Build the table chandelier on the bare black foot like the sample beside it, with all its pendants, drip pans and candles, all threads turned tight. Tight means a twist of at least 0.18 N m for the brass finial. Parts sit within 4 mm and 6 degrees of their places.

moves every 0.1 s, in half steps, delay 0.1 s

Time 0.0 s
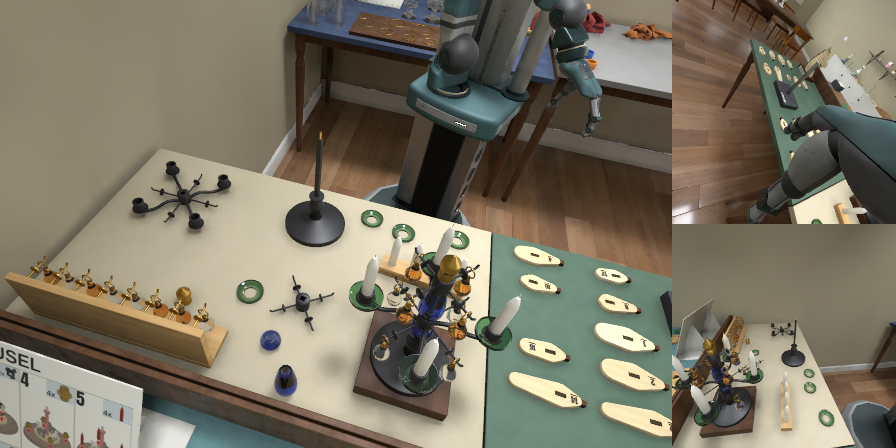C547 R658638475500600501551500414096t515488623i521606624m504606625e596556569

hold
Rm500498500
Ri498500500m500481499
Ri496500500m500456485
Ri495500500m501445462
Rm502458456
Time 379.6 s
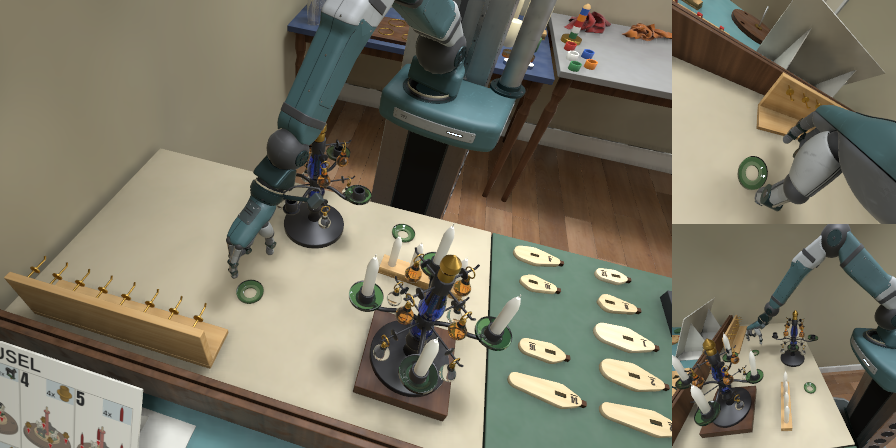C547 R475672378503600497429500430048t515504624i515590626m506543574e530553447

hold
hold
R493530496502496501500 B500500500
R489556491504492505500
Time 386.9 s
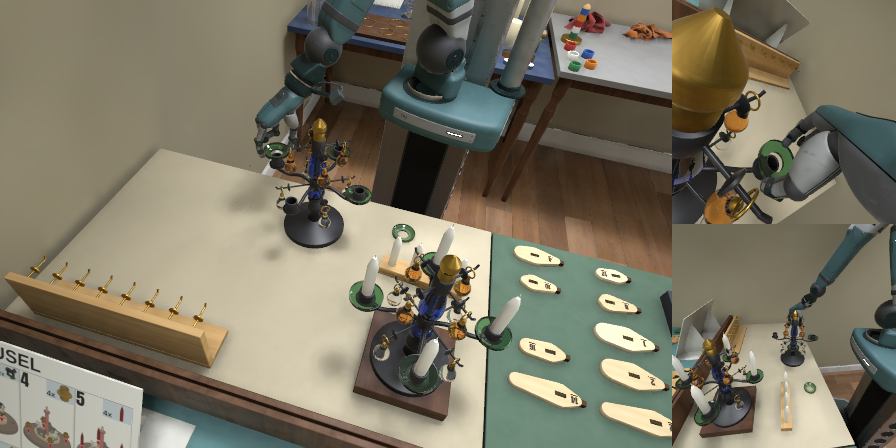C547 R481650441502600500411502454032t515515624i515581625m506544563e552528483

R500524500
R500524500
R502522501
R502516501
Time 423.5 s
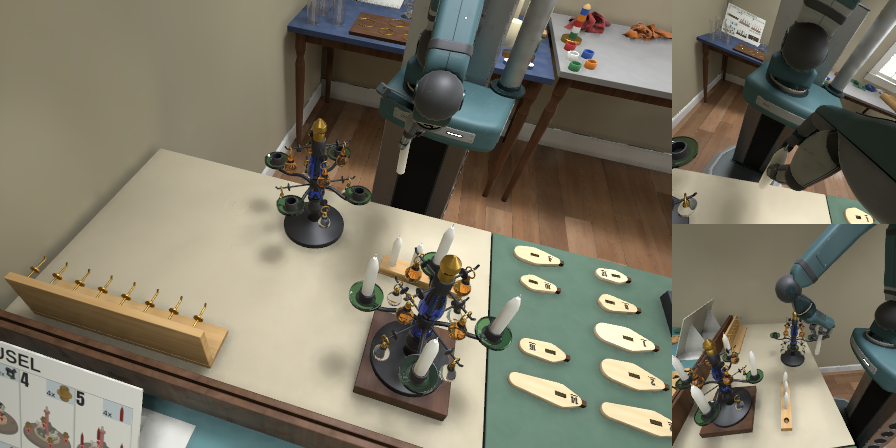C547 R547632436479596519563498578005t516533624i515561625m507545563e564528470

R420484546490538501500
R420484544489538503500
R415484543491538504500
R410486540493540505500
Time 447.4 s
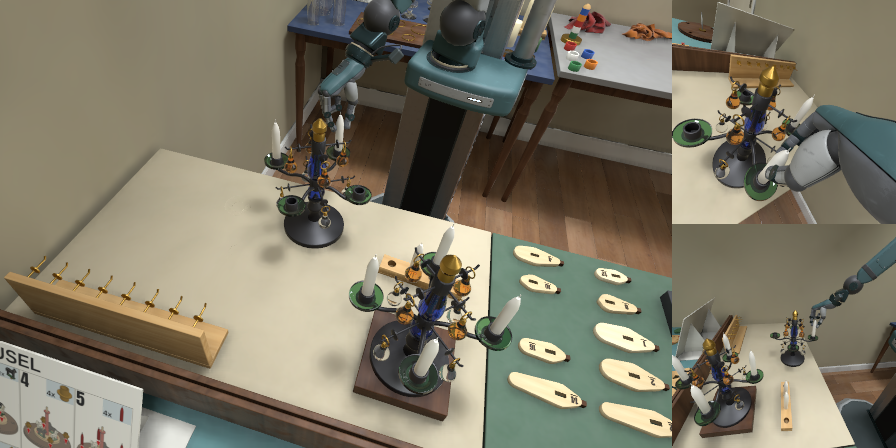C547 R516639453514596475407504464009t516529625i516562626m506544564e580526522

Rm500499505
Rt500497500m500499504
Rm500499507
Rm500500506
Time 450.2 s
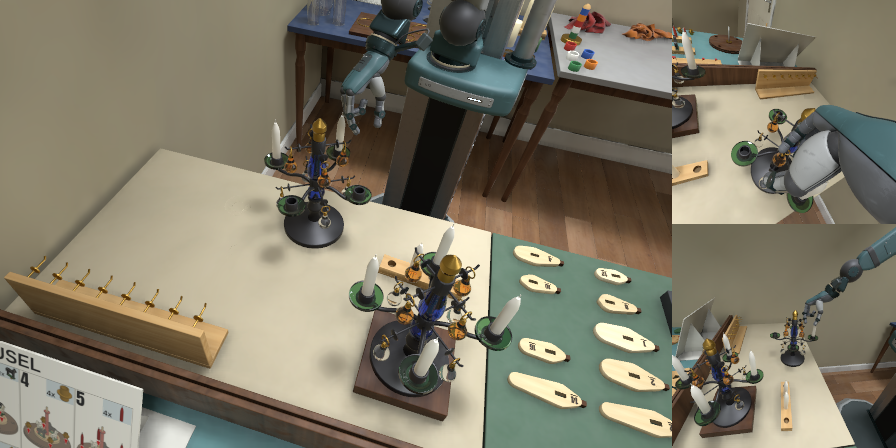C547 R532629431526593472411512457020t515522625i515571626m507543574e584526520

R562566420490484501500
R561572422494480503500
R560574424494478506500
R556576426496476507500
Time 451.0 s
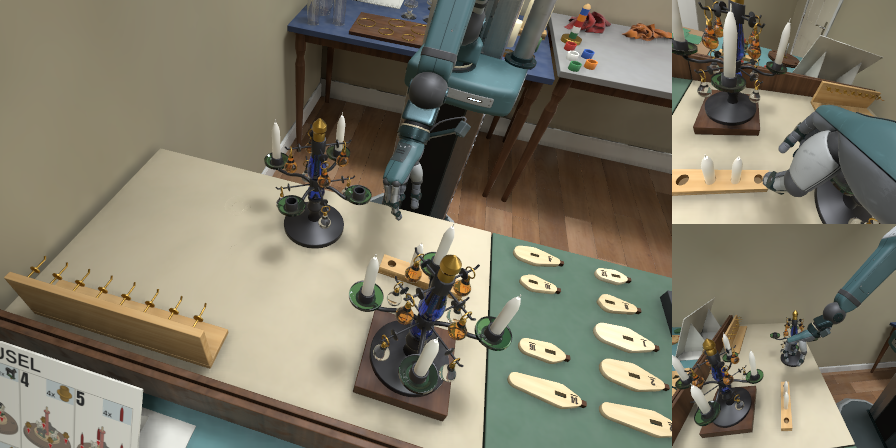C547 R554658401526593476428502430020t515522625i515571626m507543574e577541488

R528544463497488505500
R515524481498494503500
hold
hold
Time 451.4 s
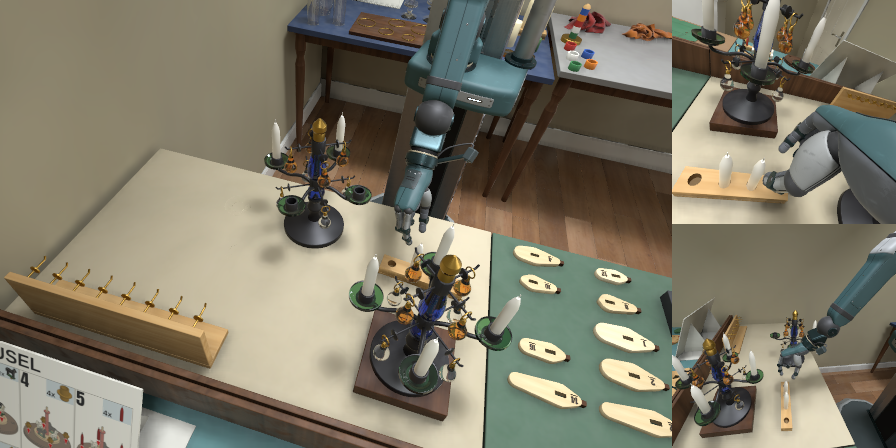C547 R558664396525594477433500426020t515522625i515571626m507543574e577545482

R502500501500500500500
R503504499
R506518497500498500500
R510532494500496500500
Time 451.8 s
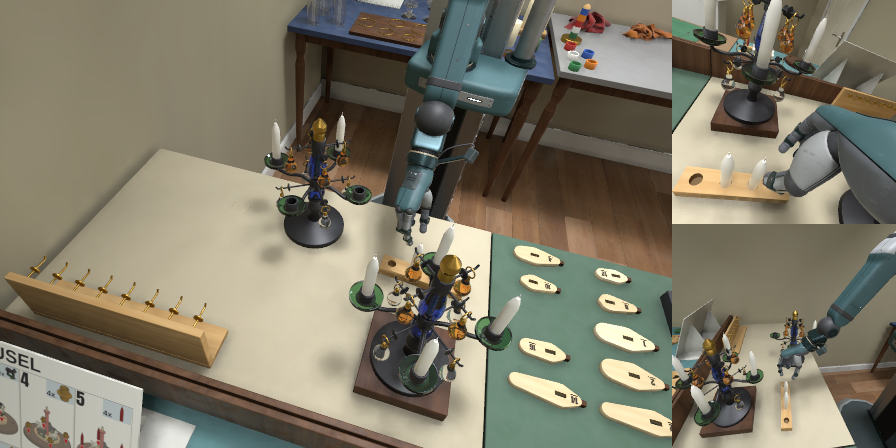C547 R558665396525594477433500426020t515522625i515571626m507543574e577546481

R513544489
R513546489500496500500
R509536492
R506522494500498500500
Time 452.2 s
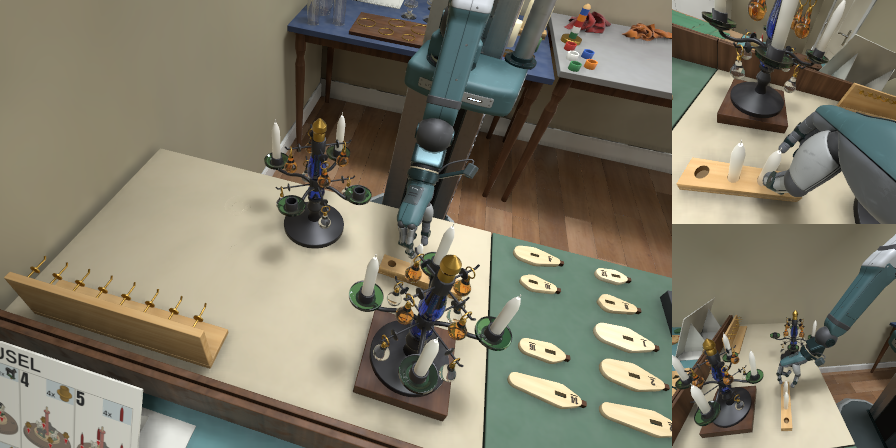C547 R561674394526594478435500424020t515522625i515571626m507543574e577552476

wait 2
R500500500
hold
Rt500506500i500493500
hold
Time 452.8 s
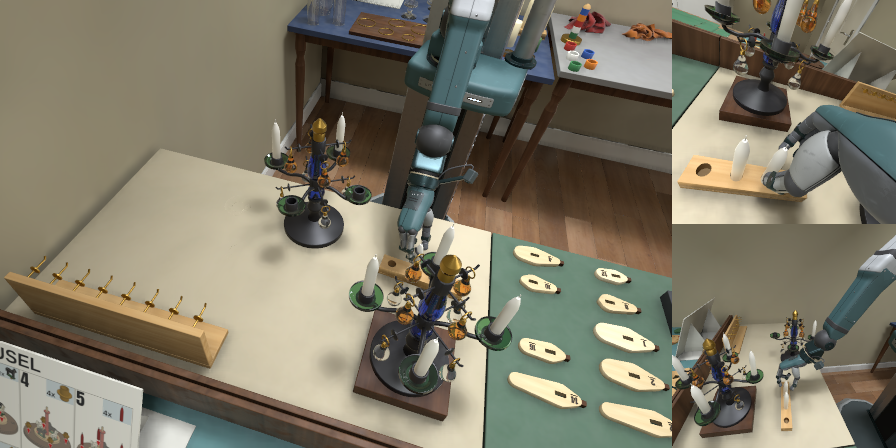C547 R561675393526594478435500424019t515522625i515571626m507543574e577553475

Rt500506500i500493500
Rt500505500i501493500
Rt500505500i501493500
Rt500505500i501492500
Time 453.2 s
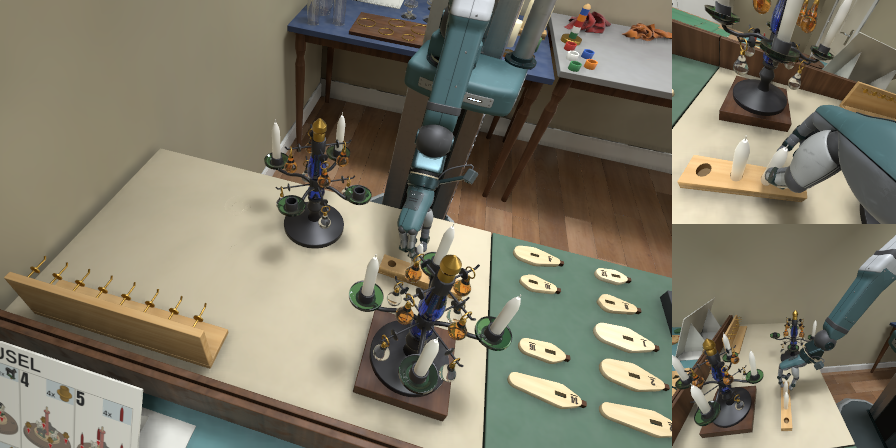C547 R561675393526594478435500424008t515530625i515562626m507543574e577553475

Rt500502499i500496499
Rt500506498i501493497m500500499
Rt501510497i502490496m500500497
Rt501512496i502489496
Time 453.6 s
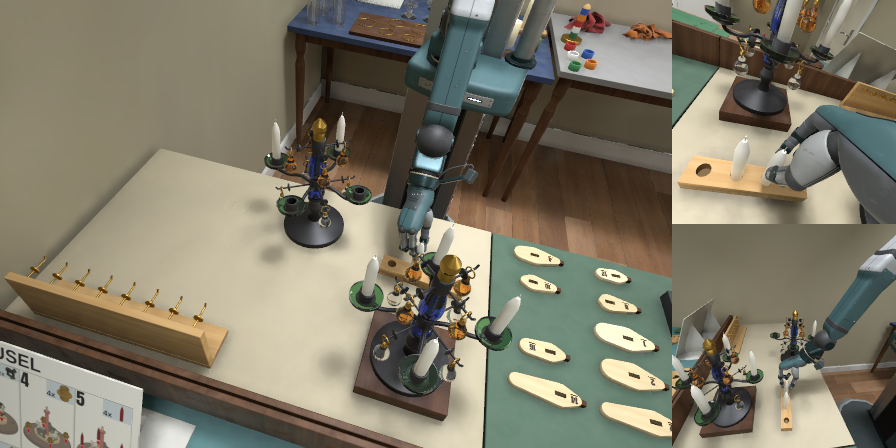C547 R561675393526594478435500424006t515530625i516559626m507543574e577553475

Rt501512497m500500497
Rm500500497
Rt501511497m500500497
hold
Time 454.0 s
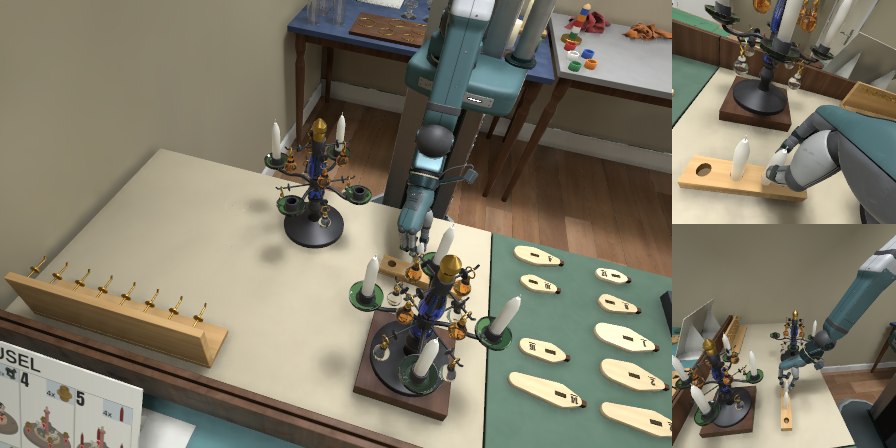C547 R561675393526594478435500424005t515531624i516559626m507544569e577553475

Rm500500497
R500498500
R500486500
R499472502m500500497
R497460505
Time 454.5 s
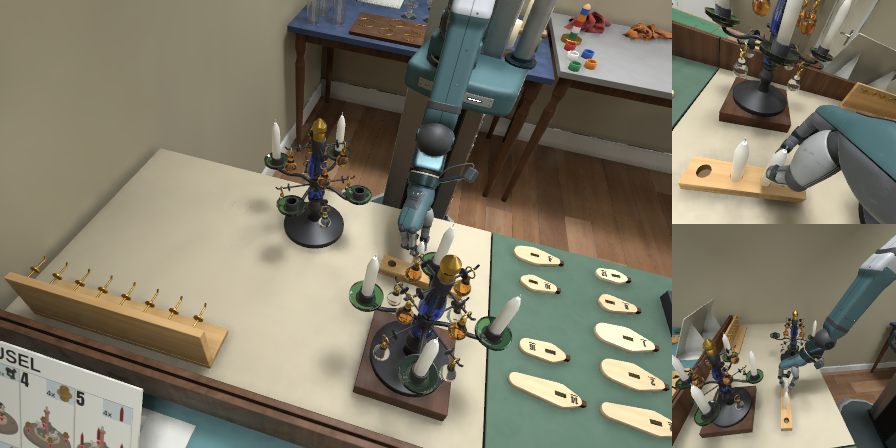C547 R561673393526594478435500424005t515531624i516559626m507544566e577551476

R491454508497502501500
R473444519496506502500m500501498
R457434531496510502500
R449426537497512501500
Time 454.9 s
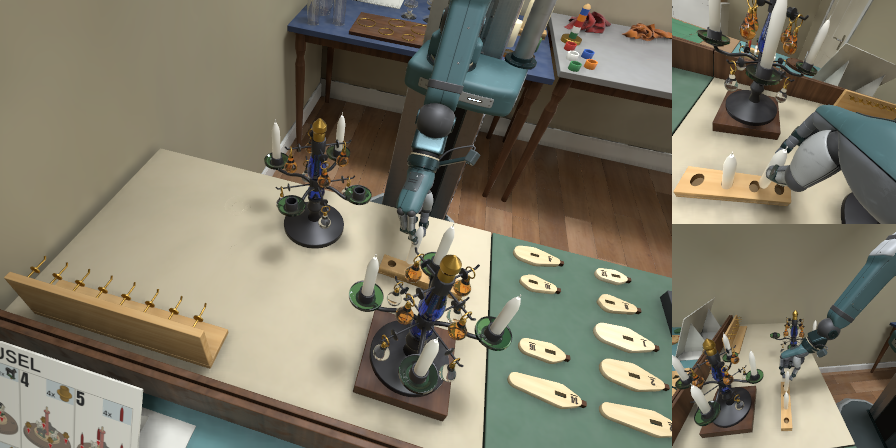C547 R556661397524594475432498427006t515531624i516559626m507545563e577544485

R447422536498514499500
R448418535501514498500
R445418535504514498500
R445418535504514498500
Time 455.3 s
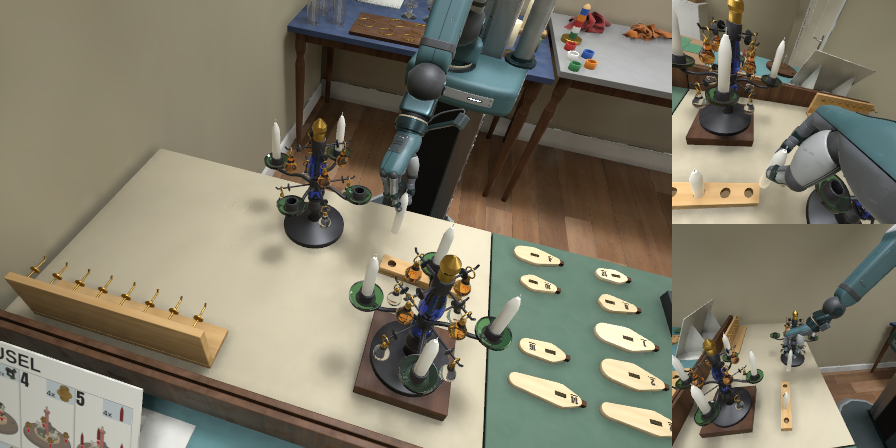C547 R545644404522593472425498434006t515531624i516559626m507545563e578535498

R442420536504514498500
R438432540504514498500
R434448543503514499500
R440478540502512501500
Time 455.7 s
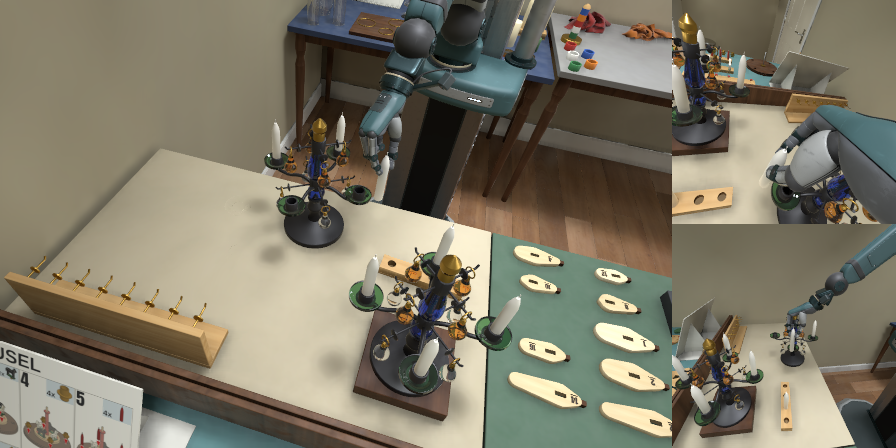C547 R533630413521594472418501442006t515531624i516559626m507545563e579530509

R453504530501510503500
R474512517
R489506507
hold
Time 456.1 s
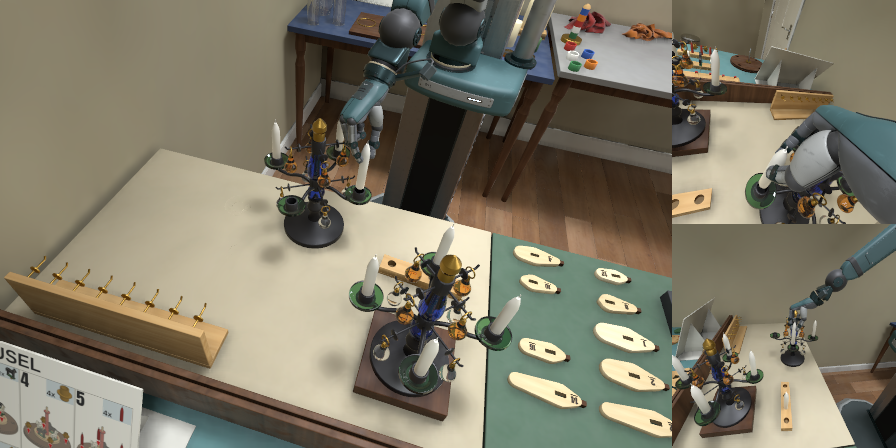C547 R527631417519594471416500446006t515531624i516559626m507545563e578530510

hold
hold
R498502499501502498500
R498504499
R498504499502502497500
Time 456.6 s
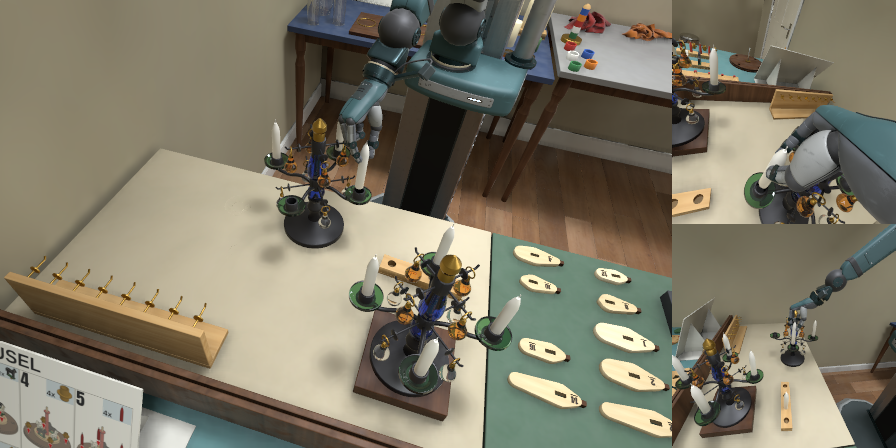C547 R527631417519594472416501446006t515531624i516559626m507545563e578530510

R499504502502502497500
R499504502502502497500
R497504501502502497500
R498504499
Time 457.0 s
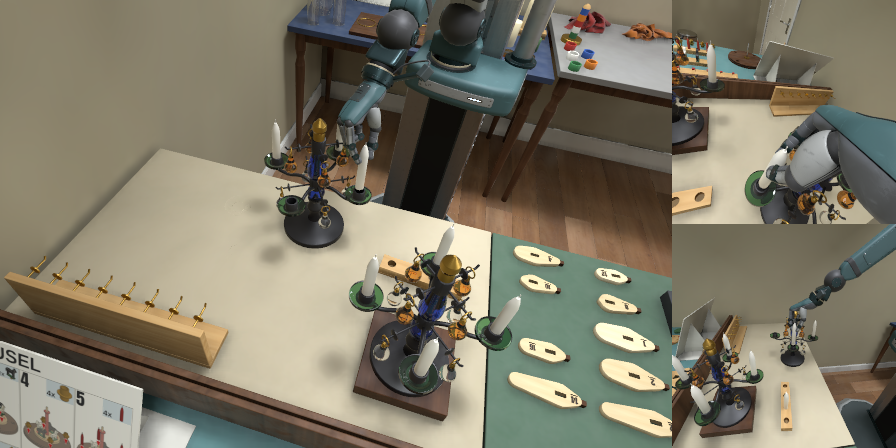C547 R526632417521594473415504448006t515531624i516559626m507545563e577530509

R498504499501502498500
R499504502
R497504501
R500506500
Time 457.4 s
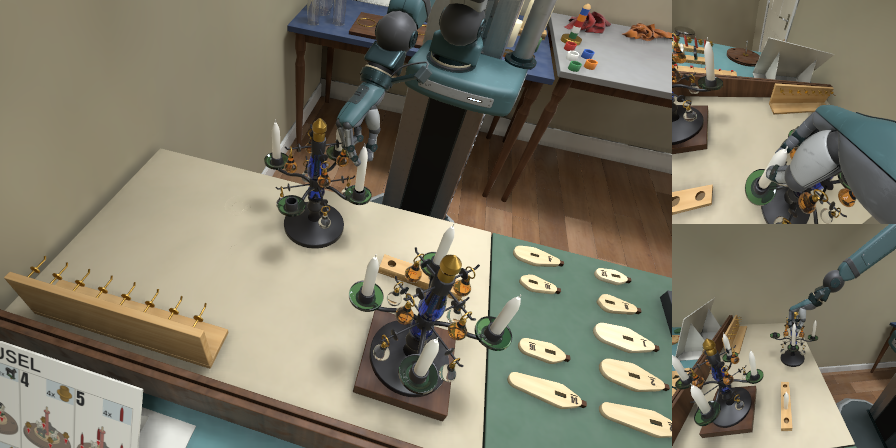C547 R526633417521594473414505448006t515531624i516559626m507545563e577531508

R500506500
R500508500
R500510500
R500512500
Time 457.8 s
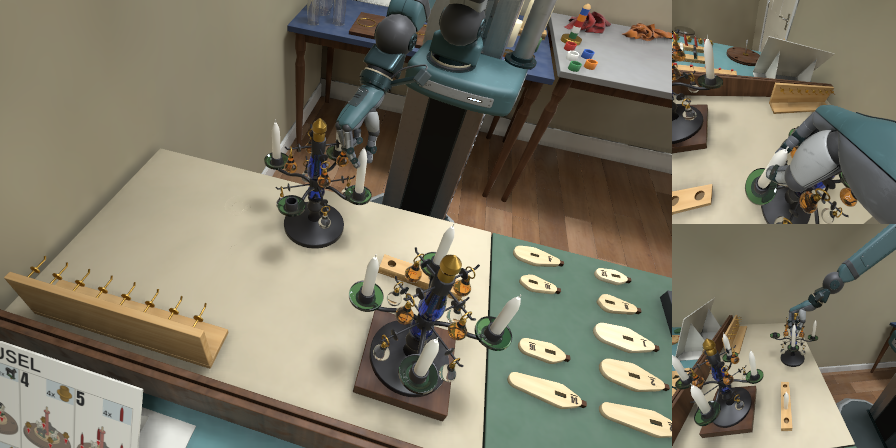C547 R526635417521594473414505448006t515531624i516559626m507545563e576531507

R500512500
R500512500
R500512500
R500512500
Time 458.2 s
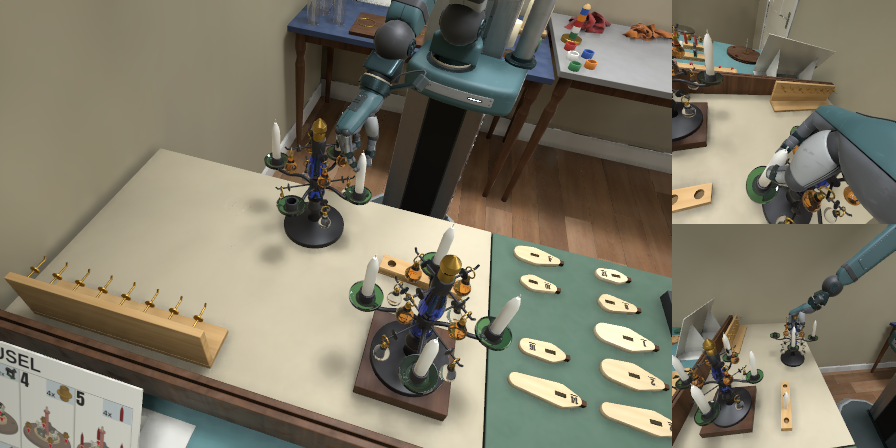C547 R526638417521594473414505448006t515531624i516559626m507545563e575532506

R499510502
R499506502
Rt502511497
hold
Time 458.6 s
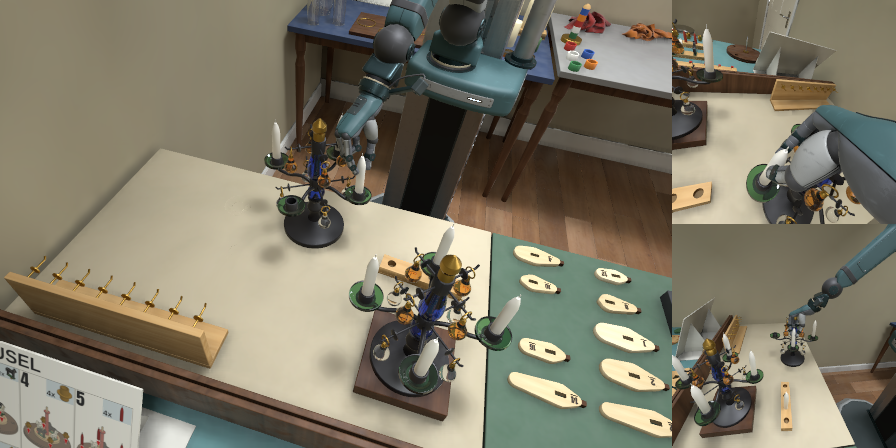C547 R526639417521594473414505448006t515531624i516559626m507545563e575532505

R500500500
Rt501509498i501492498
Rt500503499i500497499
Rt500499500i500501500
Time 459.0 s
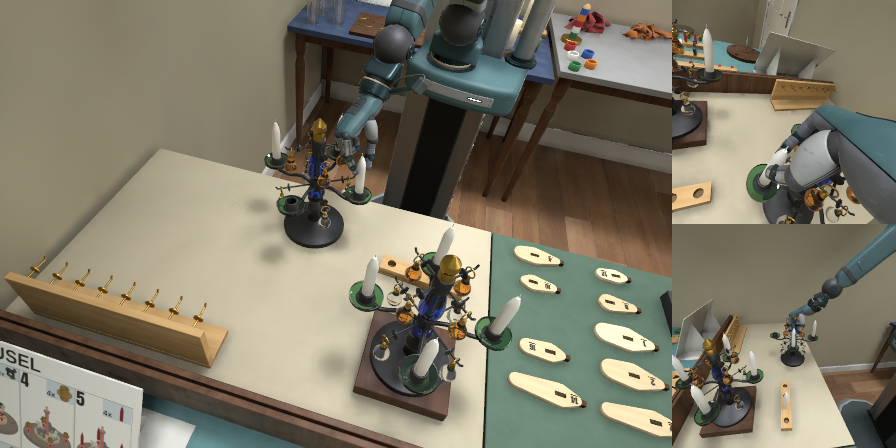C547 R526639417521594473414505448006t516531624i516559626m507545563e575532505

Rt500496500i500503500
Rt500495500i500505500
Rt500492500i500511499m500499505
Rt499496500i499508500m500499504
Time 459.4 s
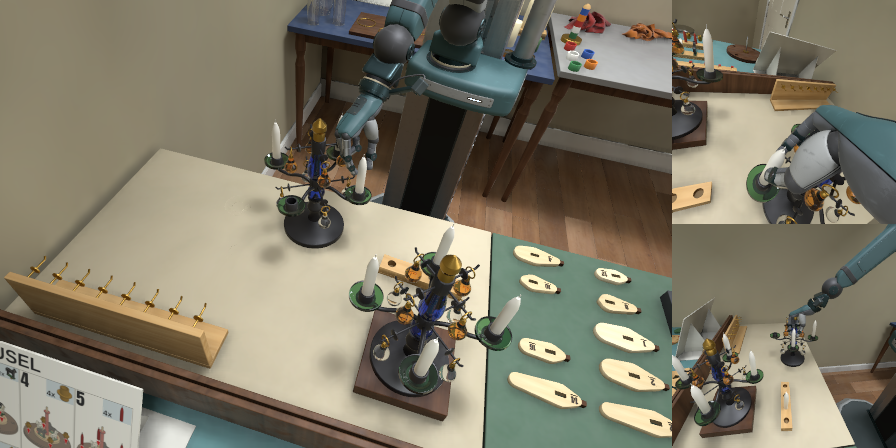C547 R526639417521594473414505448014t516525624i516565626m507544564e575532505

Rm500499508
Rm499500506
Rt500501500i500499500m499500506
Rm500500502
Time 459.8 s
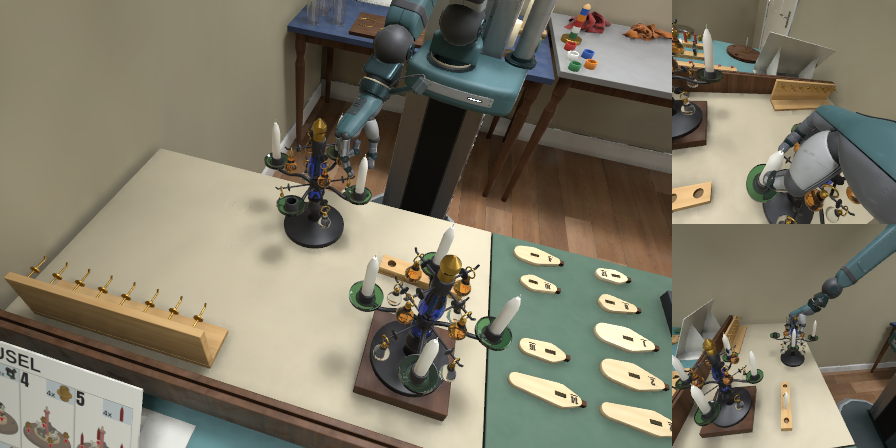C547 R526639417521594473414505448018t515524624i515570626m506543572e575532505

Rm500500502
hold
hold
hold
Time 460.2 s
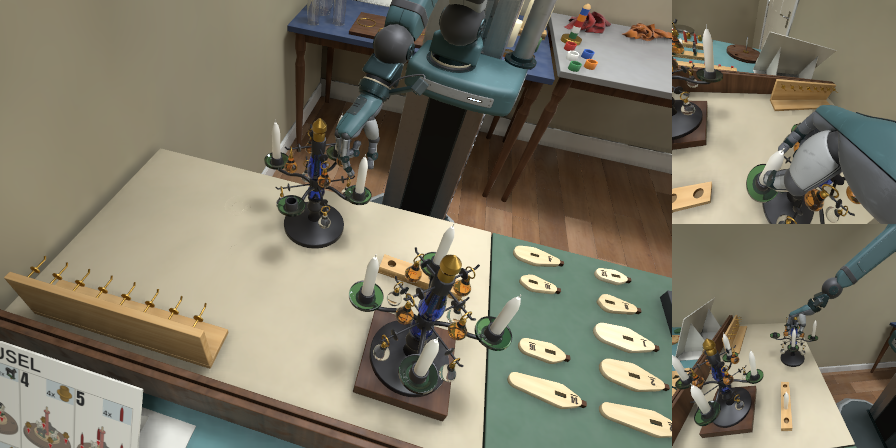C547 R526639417521594473414505448017t515524624i515570626m506543574e575532505

hold
R493470508501502498500t500498500i500501500
R491442511501504498500
R508434491499502497500
R528452463498500492500
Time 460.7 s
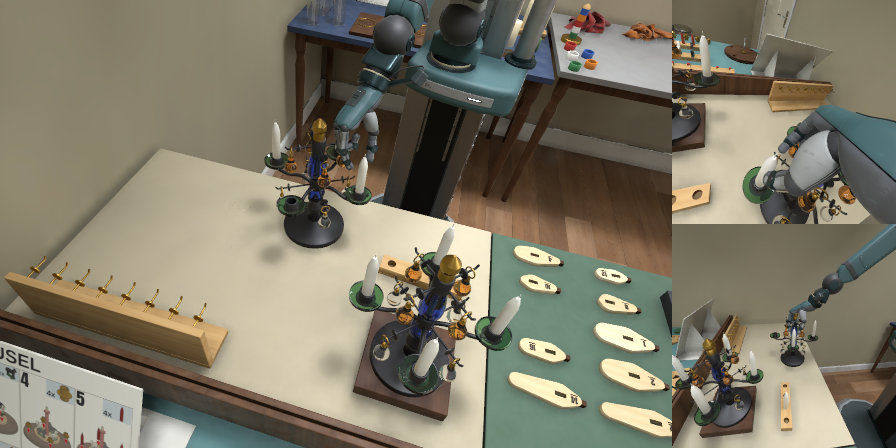C547 R526630417522594473414506450019t515522624i515571626m506543574e578530510

R544490444499502486500
R551528444500504484500
R561554450499498490500
R571566458499488497500
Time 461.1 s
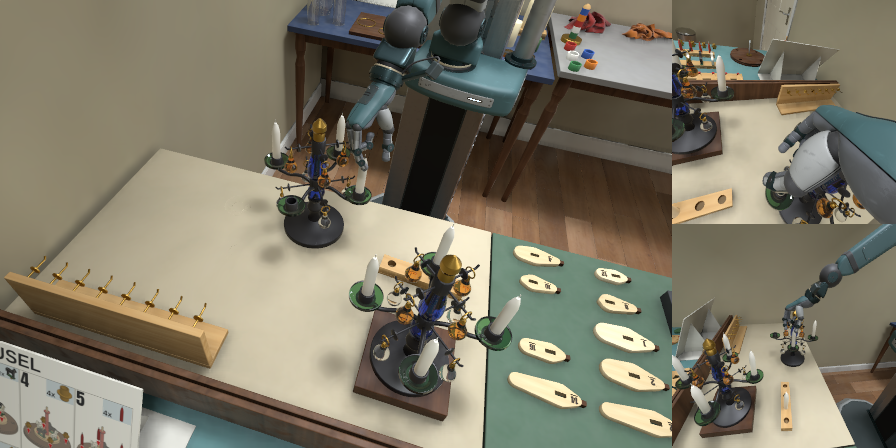C547 R534631408530591472414513451020t515522624i515571626m506543574e577533503

R578570462498480503500
R578572464498476508500
R577572466497472510500
R579572467496472511500
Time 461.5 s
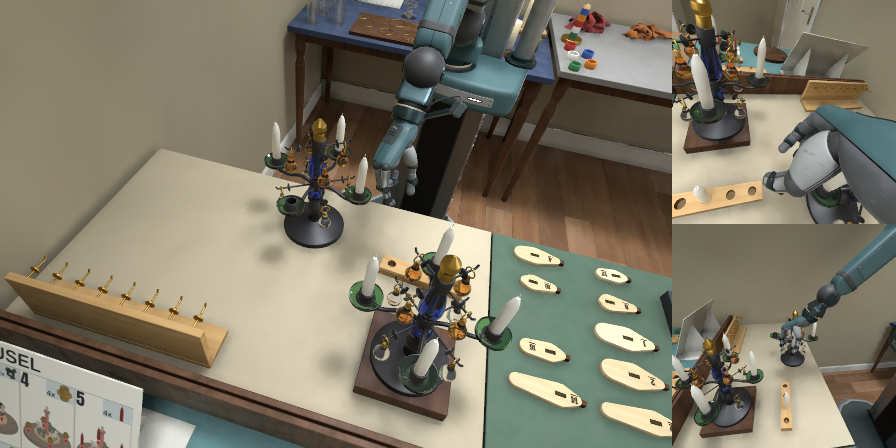C547 R552648399531592476423509436020t515522624i515571626m506543574e578538493

R576570468494472510500
R572566472495474509500
R559552478496480507500
R544538484497484505500
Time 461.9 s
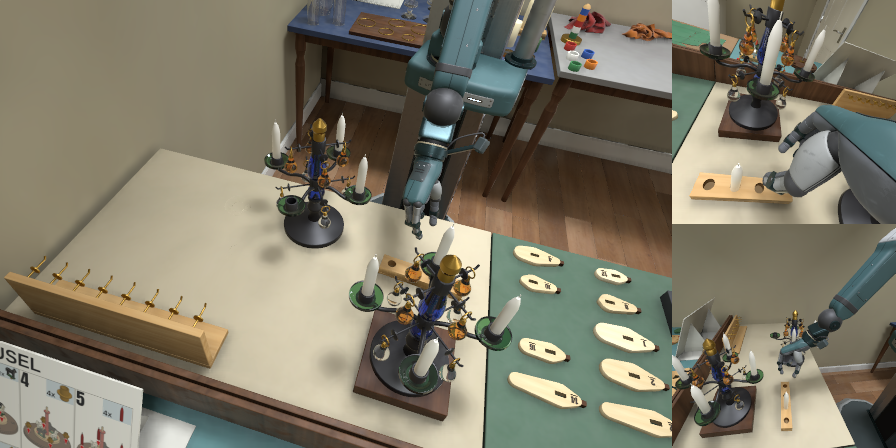C547 R564660393528594479435503424020t515522624i515571626m506543574e581544482

R524520491
hold
R502500501500500500500
hold
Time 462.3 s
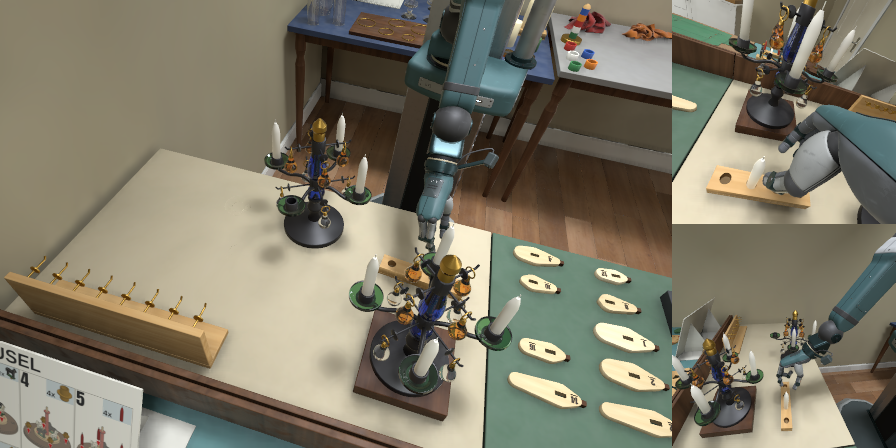C547 R568664392527594480439501421020t515522624i515571626m506543574e582546480

R503502499
R506516494500498500500
R510532490499496502500
R516544488
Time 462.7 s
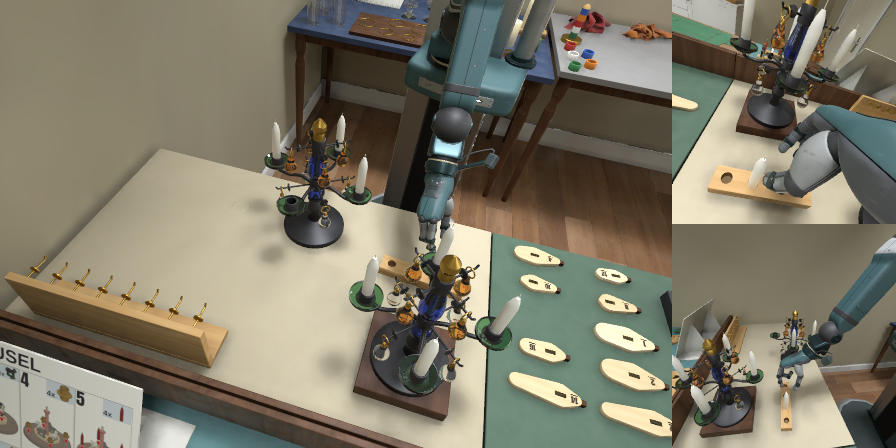C547 R569666391527594480439501420020t515522624i515571626m506543574e582548478

R516544488498496499500
R511534493
R506522497
R503510499
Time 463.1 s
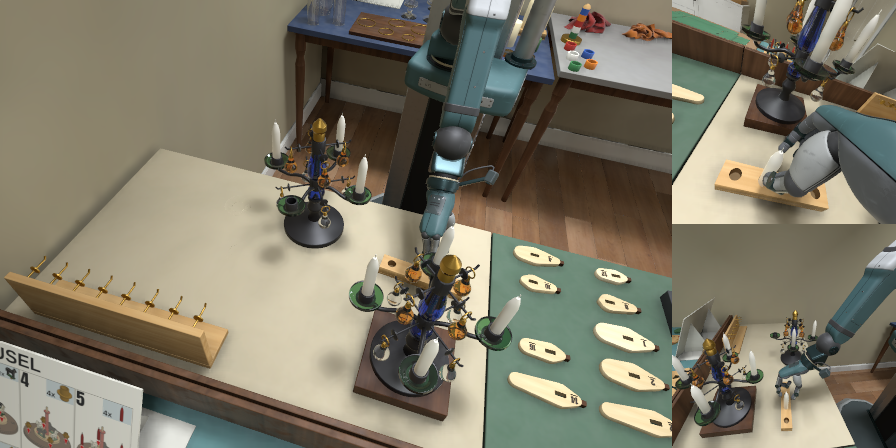C547 R572674389528594480441500419020t515522624i515571626m506543574e582553473

hold
hold
Rt500506500i500493500
hold
Ri500493500
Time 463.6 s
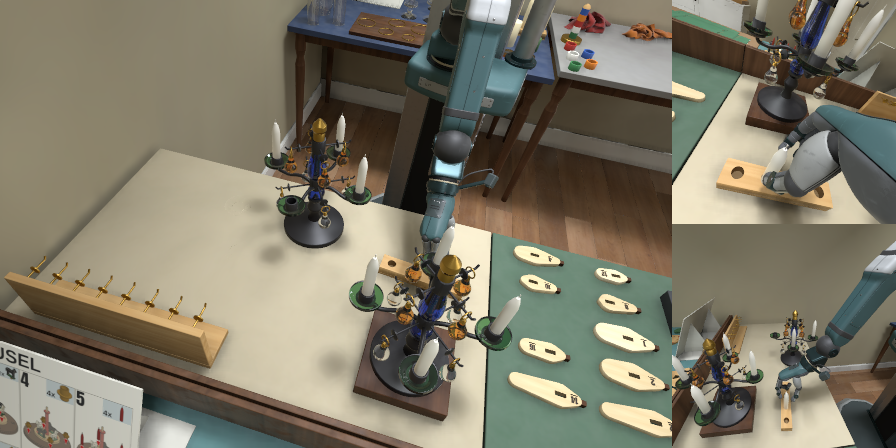C547 R572675389528594480441500419016t515525624i515568626m506543574e582553473

Rt500505500i501492500
Rt500504500i501493500
Rt500504500i501492499
Rt500501500i500496499
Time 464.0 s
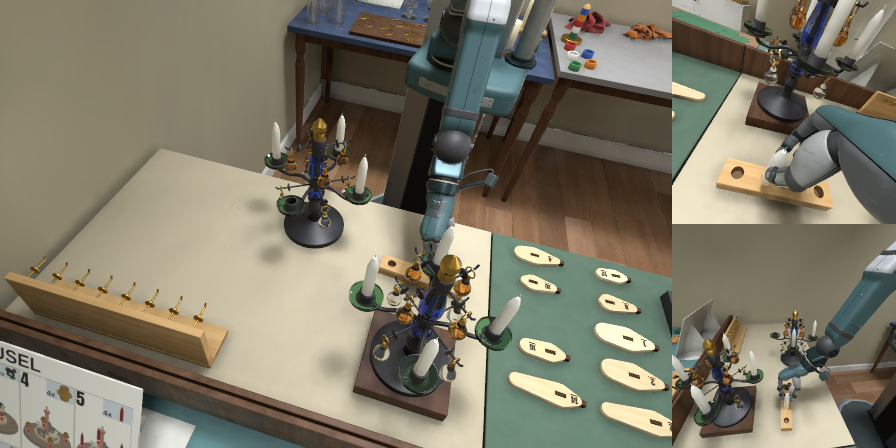C547 R572675389528594480441500419007t515530625i516560626m506543574e582553473

Rt500506498i500493497m500500499
Rt501510497i502490497m500500497
Rt501512496i502489496
Rt501512497m500500497
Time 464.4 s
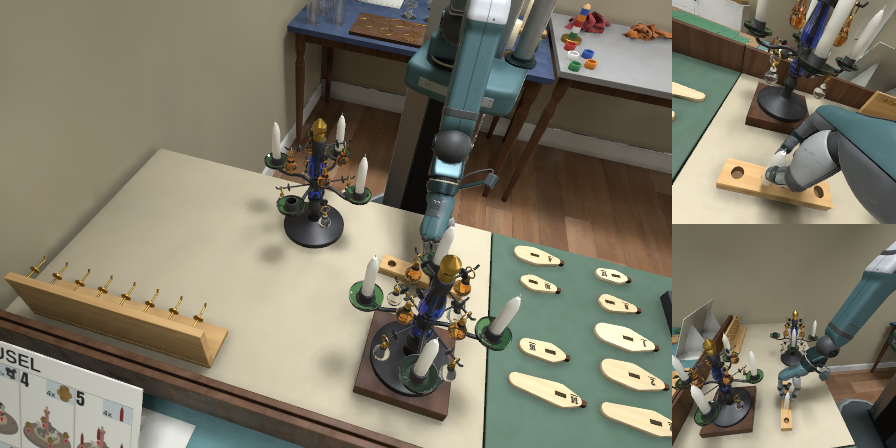C547 R572675389528594480441500419006t515530624i516558626m506543572e582553473

Ri501489496m500500497
Rt501511497m500500497
hold
Rm500500497
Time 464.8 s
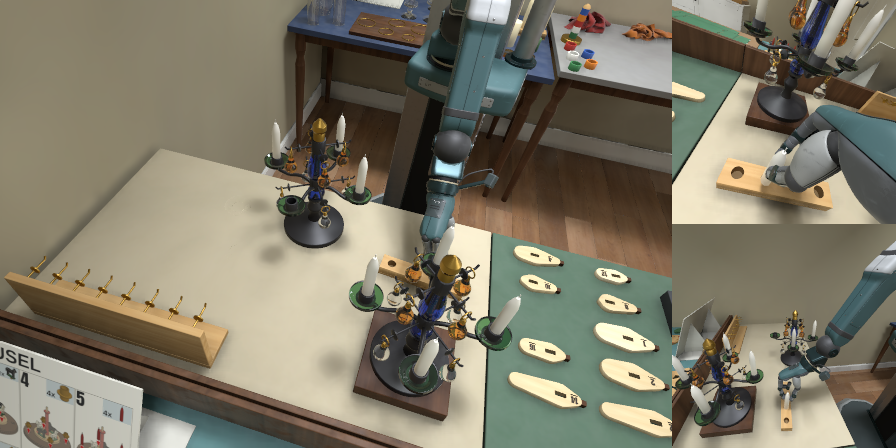C547 R572675389528594480441500419005t515530624i516558626m506544568e582553473

R500498500
R500486500
R497470501m500500497
R489456503499500502500
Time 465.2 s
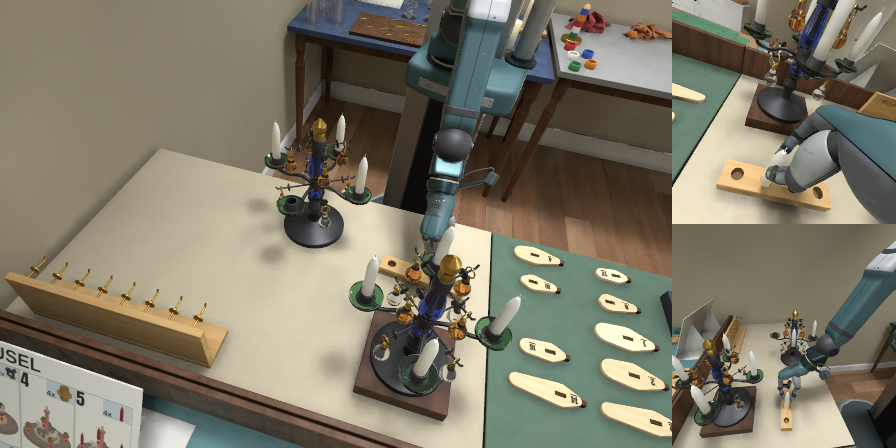C547 R572672389528594480441500419006t515530624i516558626m506544566e582552474

R475450504499502502500
R448446507499508502500m500501498
R424444512499512502500
R409442514499516502500
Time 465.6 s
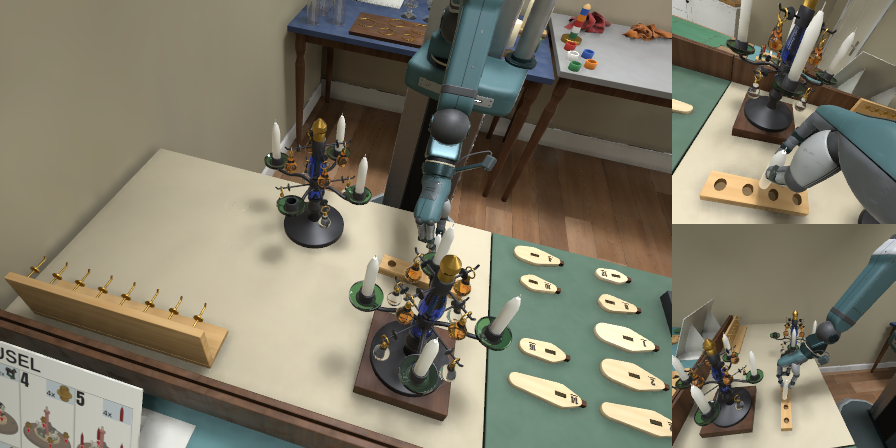C547 R562661390525594478437498422006t515530624i516558626m506545563e580546481

R403442516499516502500
R400442517501516503500
R400444521502516501500
R399448523502518501500
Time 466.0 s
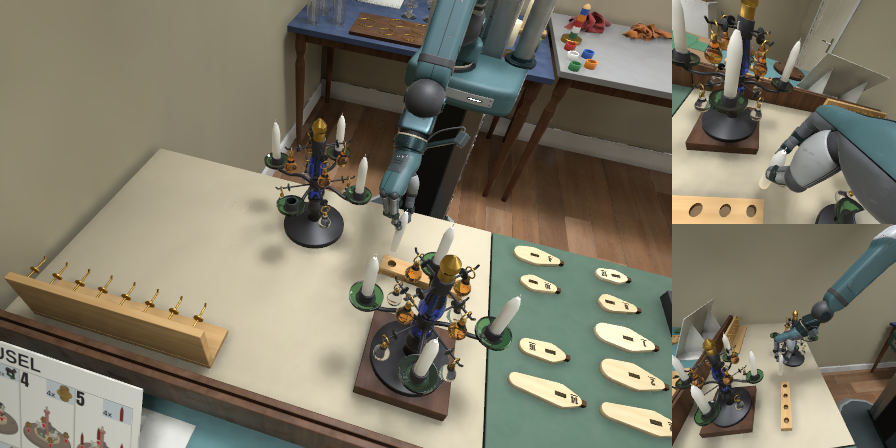C547 R542649394521594475428498430006t515530624i516558626m506545563e575541489

R397448522503518499500
R396452524504518500500
R395452523504518500500
R395454525504518498500
